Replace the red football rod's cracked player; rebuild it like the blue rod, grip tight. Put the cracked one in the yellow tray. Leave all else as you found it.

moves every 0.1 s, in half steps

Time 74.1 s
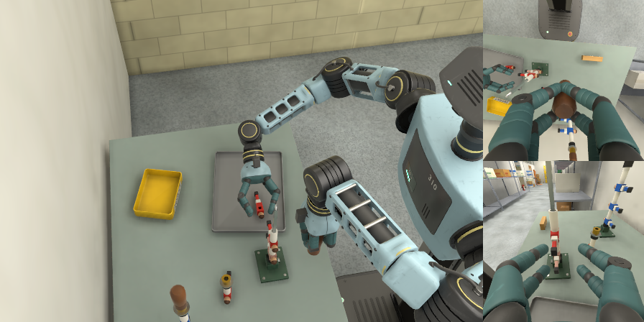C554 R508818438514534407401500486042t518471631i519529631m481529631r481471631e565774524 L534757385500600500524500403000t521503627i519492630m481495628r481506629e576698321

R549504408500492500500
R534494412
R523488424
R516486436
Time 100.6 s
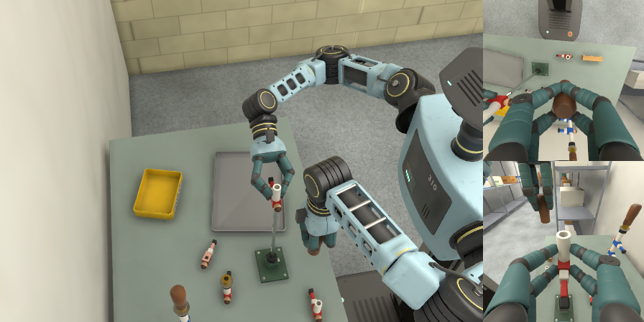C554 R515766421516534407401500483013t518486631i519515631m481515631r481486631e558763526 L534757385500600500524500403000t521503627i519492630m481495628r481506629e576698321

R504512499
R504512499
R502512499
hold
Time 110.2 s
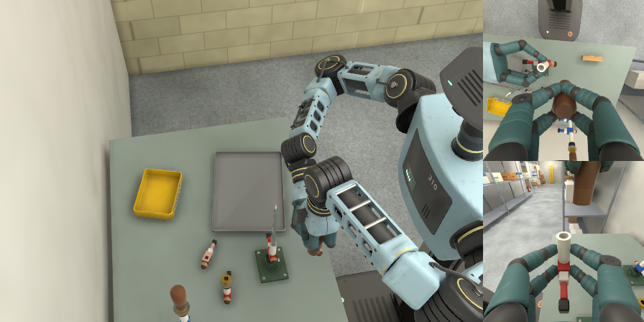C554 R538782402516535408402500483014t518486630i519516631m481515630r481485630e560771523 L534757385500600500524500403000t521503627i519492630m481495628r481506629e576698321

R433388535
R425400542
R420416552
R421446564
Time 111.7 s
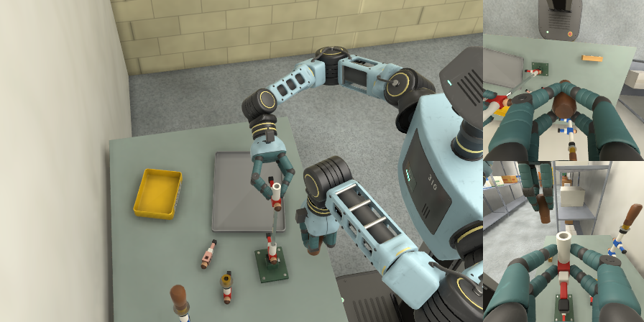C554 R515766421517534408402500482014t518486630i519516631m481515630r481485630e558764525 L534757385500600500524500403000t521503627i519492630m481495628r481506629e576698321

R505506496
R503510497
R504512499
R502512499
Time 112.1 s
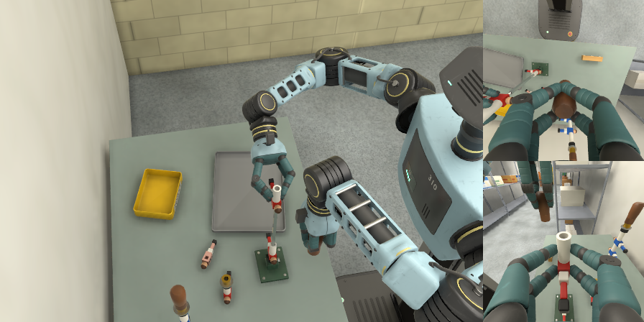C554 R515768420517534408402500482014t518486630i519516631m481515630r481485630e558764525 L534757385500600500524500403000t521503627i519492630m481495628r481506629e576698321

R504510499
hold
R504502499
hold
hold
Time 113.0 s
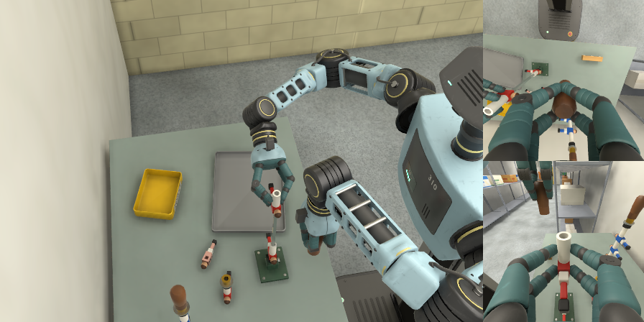C554 R515774420517534408402500482014t518486630i519516631m481515630r481485630e559766525 L534757385500600500524500403000t521503627i519492630m481495628r481506629e576698321

R502548499
R502552499
R504564499
R504580499
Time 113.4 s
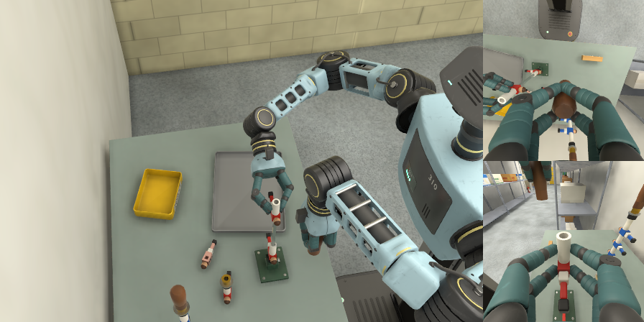C554 R515783420517534407402500482014t518486630i519516631m481515630r481485631e560768525 L534757385500600500524500403000t521503627i519492630m481495628r481506629e576698321

R502594499
R502600499
R502602499
R502602499
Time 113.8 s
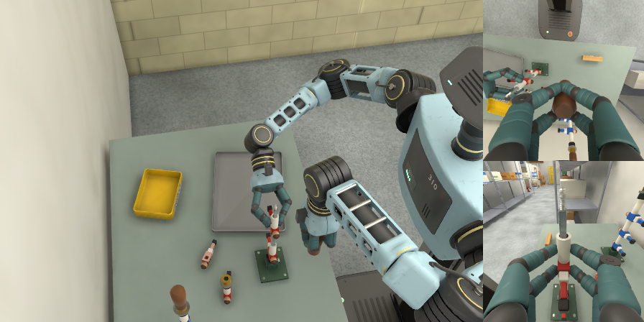C554 R515800420517534407402500482014t518486630i519516631m481515630r481485631e563774522 L534757385500600500524500403000t521503627i519492630m481495628r481506629e576698321

R502596499
R504586499
R504566499
R504548499e501514489
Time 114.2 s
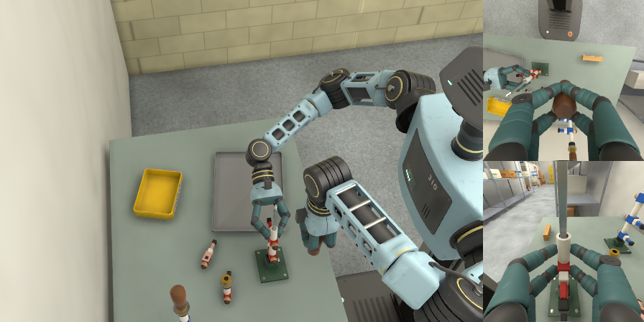C554 R515814420517534407402500482014t518486630i519516631m481515630r481485631e564780518 L534757385500600500524500403000t521503627i519492630m481495628r481506629e576698321

R502526499i500487495e498506494
R502512499e498500499
hold
hold
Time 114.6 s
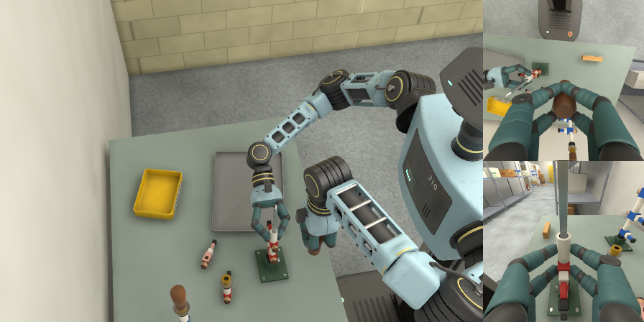C554 R515817420516534407402500482014t518486630i519516631m481515630r481485631e564780518 L534757385500600500524500403000t521503627i519492630m481495628r481506629e576698321

hold
Rt500503499i500493498m500494498r500506498
R502500499499500498500t499500500i500501500m500501500r500501500
Rt500498500i500502500m500502500r500498500
R501500502500500500500t500496500i500504500m500504500r500496500
R497498518t501489500i500510500m500510500r500488500
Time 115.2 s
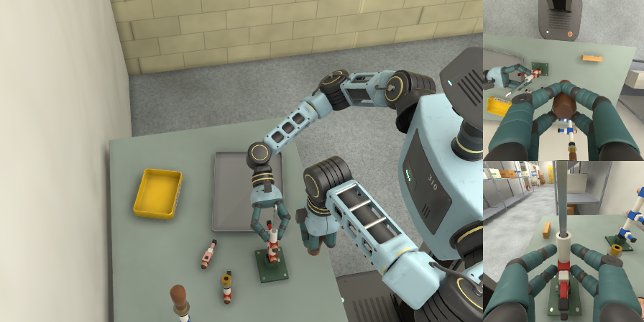C554 R515817420517534407402500482020t518482630i519519631m481518630r481482631e564781518 L534757385500600500524500403000t521503627i519492630m481495628r481506629e576698321

R493494540t500488500i500511500m500512500r500487500
R482490572500502500500m500509500r500490500
R469484597500504500500t500496500
R450478610500510500500m500502501
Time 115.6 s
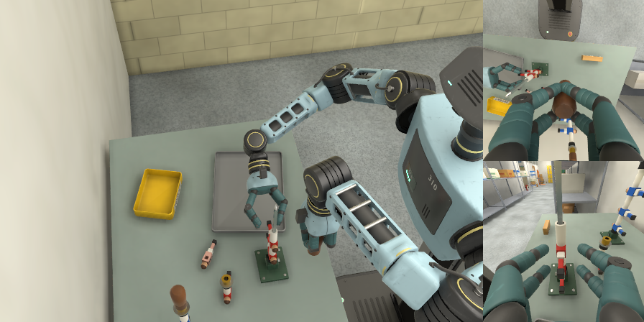C554 R511815433515534407401500484040t518472630i519528631m481528630r481471631e566778522 L534757385500600500524500403000t521503627i519492630m481495628r481506629e576698321

R432472607500512500500
R422472587500516500500
R423478561500516500500t500499501
R430492517501518502500
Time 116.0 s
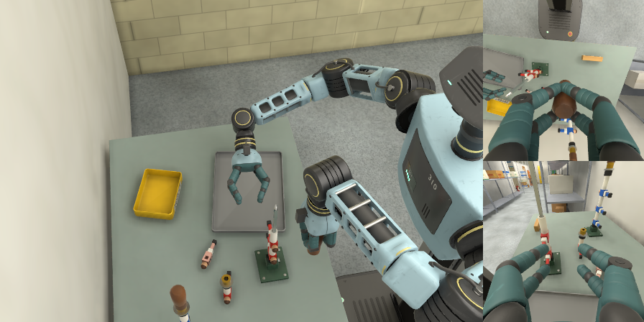C554 R498811447507534406400501493042t518471631i519529631m481529631r481471631e565774524 L534757385500600500524500403000t521503627i519492630m481495628r481506629e576698321

R442508474501516502500e470514470
R457524427501516502500e468524457
R470534394500514500500
R480540372500514500500
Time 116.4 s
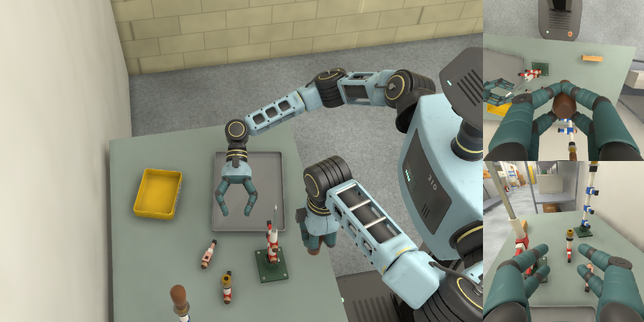C554 R490815436499534406400500501042t518471631i519529631m481529631r481471631e560778517 L534757385500600500524500403000t521503627i519492630m481495628r481506629e576698321

R484544365500512500500
R486548366501512502500
R488556372501510502500
R490574394501508502500
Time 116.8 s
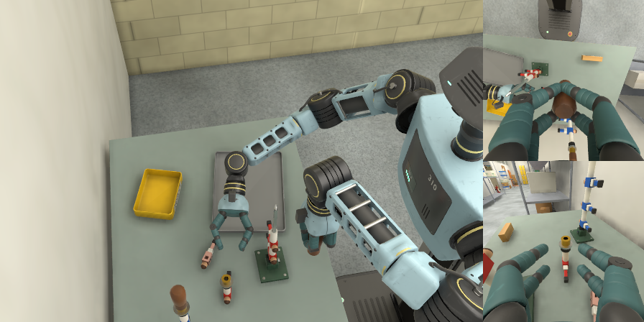C554 R487823417494534406400500506042t518471631i519529631m481529631r481471631e556785504 L534757385500600500524500403000t521503627i519492630m481495628r481506629e576698321

R494588420502506499500
R499588450502504499500
R502574472
R502546487
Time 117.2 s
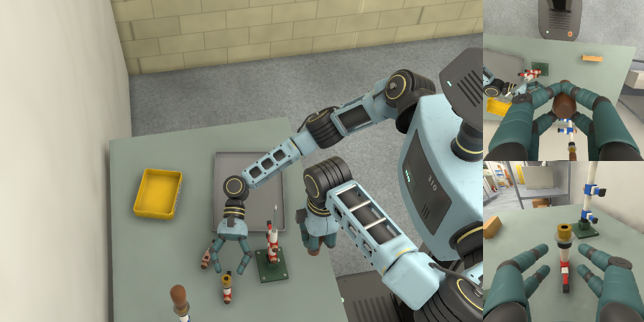C554 R486838406492534406400500509042t518471631i519529631m481529631r481471631e554790490 L534757385500600500524500403000t521503627i519492630m481495628r481506629e576698321

hold
hold
hold
hold
R500506494
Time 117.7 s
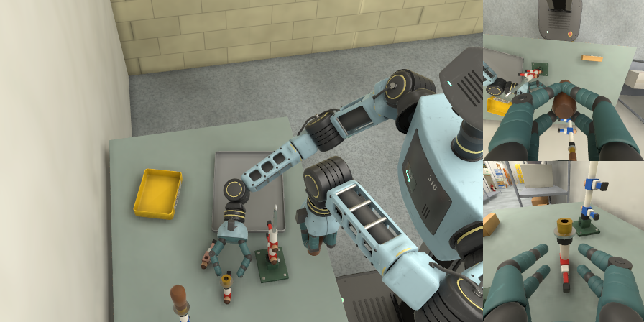C554 R486840405492534406400500509042t518471631i519529631m481529631r481471631e554791488 L534757385500600500524500403000t521503627i519492630m481495628r481506629e576698321

R500516485500498500500
R496528474500496500500
R496534468501492502500
R494534468
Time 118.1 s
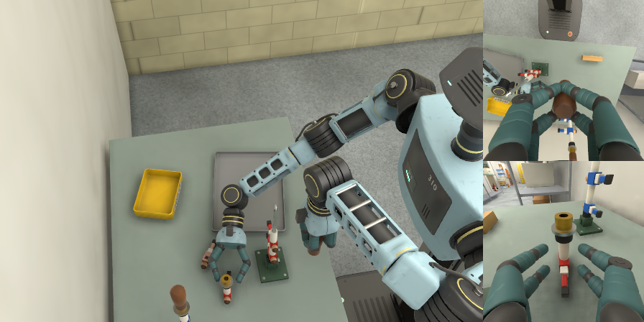C554 R485844402494534406400500507042t518471631i519529631m481529631r481471631e551790480 L534757385500600500524500403000t521503627i519492630m481495628r481506629e576698321

R498528473500494500500
R501516483
hold
hold
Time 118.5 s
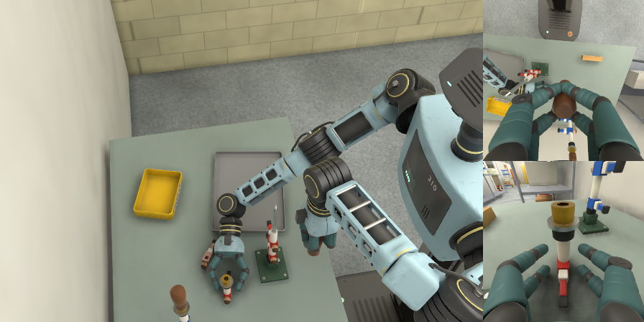C554 R485848398496534406400500504042t518471631i519529631m481529631r481471631e547786470 L534757384500600500524500403000t521503627i519492630m481495628r481506629e576698321

hold
hold
hold
hold
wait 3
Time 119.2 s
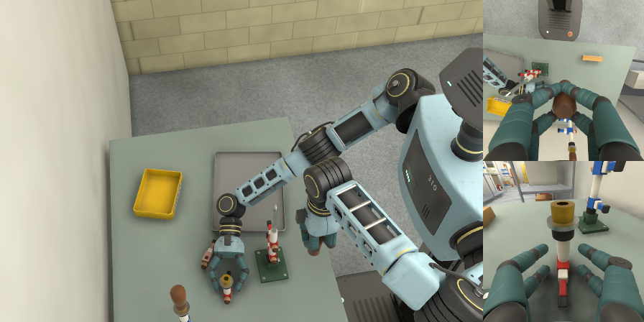C554 R485848398496534406400500504042t518471631i519529631m481529631r481471631e547786470 L534757385500600500524500403000t521503627i519492630m481495628r481506629e576698321

R504496501t500513500i500488500m500487500r500512500
hold
Rt500513499i500488500m500487499r500512500
Ri500489500r500511500
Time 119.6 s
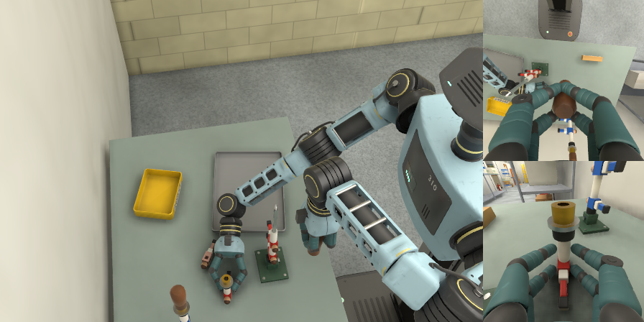C554 R485848398496534406400500504019t518483631i519518631m481518631r481481631e548787470 L534757385500600500524500403000t521503627i519492630m481495628r481506629e576698321

Rt500506500i500495500m500494500r500505500
Rt500501500i500499500m500499500r500501500
Rt500507497i500490496m500490496r500509496
Rt500512494i500480491m500480491r500519491
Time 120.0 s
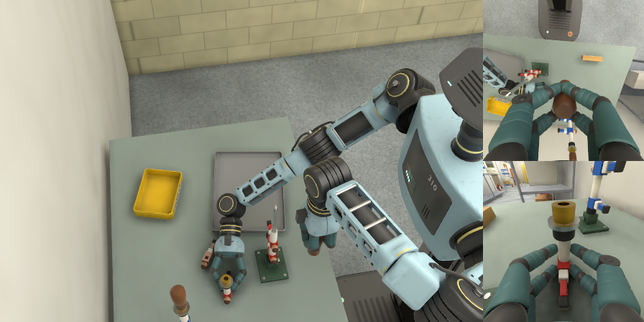C554 R485848398496534406400500504014t518486631i519516631m481515631r481485631e548787470 L534757385500600500524500403000t521503627i519492630m481495628r481506629e576698321

Rt500517492i500473486m500474487r500525487
R502494501t500515493
R502480501
R502460501i500475487
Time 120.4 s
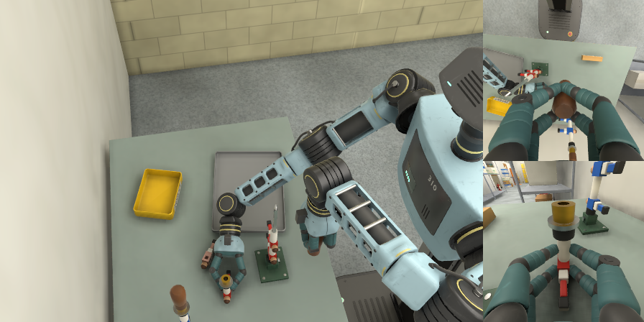C554 R484847398496534406400500504012t518487630i519515631m481514631r481486631e548787471 L534757384500600500524500403000t521503627i519492630m481495628r481506629e576698321

R502430501e511506576
R505404503
R511382507500498500500
R519372509498494501500
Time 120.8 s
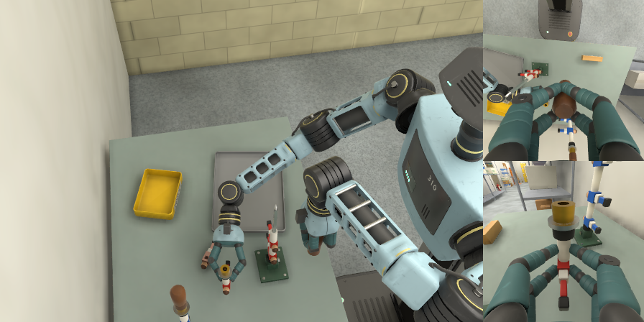C554 R485831399496535406400500504011t518487630i519515631m481514631r481486631e550788486 L534757385500600500524500403000t521503627i519492630m481495628r481506629e577698321

R526370515498492501500
R531370518498488501500
R532372522498488501500e492458563
R532372524498486501500e490454557
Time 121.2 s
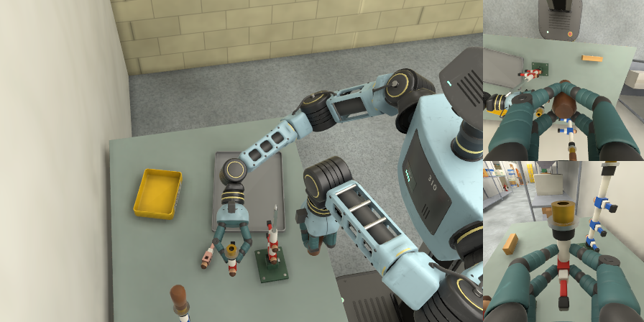C554 R489810402501535406400500499011t518487630i519515631m481514631r481486631e550782499 L534757385500600500524500403000t521503627i519492630m481495628r481506629e577698321

R534372523498486501500e491452551
R534372523498486501500
R534372523498486501500
R532372524498486499500
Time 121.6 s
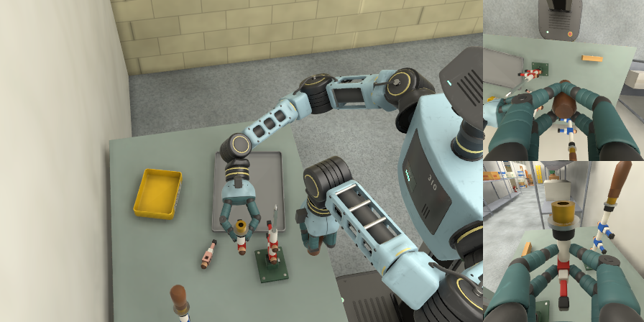C554 R495788406508535407400500492011t518487630i519515631m481514631r481486631e548774508 L534757385500600500524500403000t521503627i519492630m481495628r481506629e576698321

R534372523498486499500
R535374527500488500500
R546392534500488500500
R557412543498490501500e516462545
